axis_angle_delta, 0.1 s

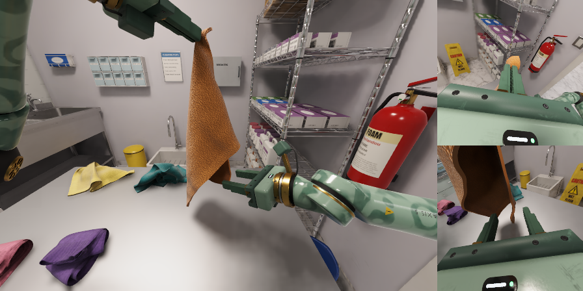R 552 -42 995, 61 73 -30, 76 -64 0, 52. L 564 48 1319, 74 -62 -27, -64 -76 0, 3. Base. Head 0 25. Camera 233 0 1245, 91 0 -42, 0 -100 0

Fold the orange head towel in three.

right position: 0.5 0.6 -0.3; rotation: 0.28 -0.74 -0.61 0.1
left position: 0.0 0.0 0.0; rotation: -0.31 -0.46 0.83 0.1; gripper: 0.1
